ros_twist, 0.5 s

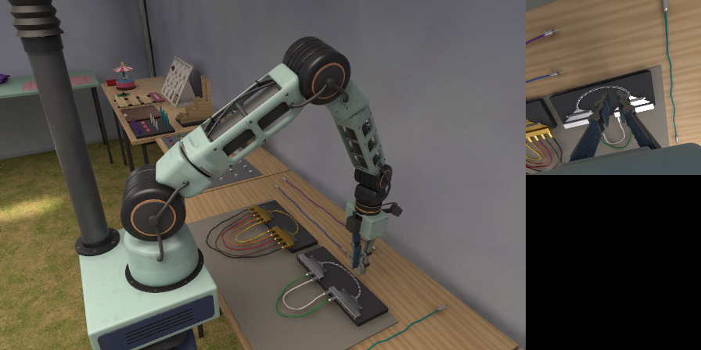R 530 -12 95, -1 0 -100, 1 -100 0, 16. Base. Camera -49 -586 791, 40 79 -47, 89 -46 -1

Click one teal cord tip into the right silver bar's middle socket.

twist: {linear: {x: 0.197, y: -0.183, z: -0.015}, angular: {x: 0.00, y: 0.00, z: 0.00}}
gripper: {position: 0.016}
cmd_vel: {linear: {x: 0.000, y: 0.000}, angular: {z: 0.000}}
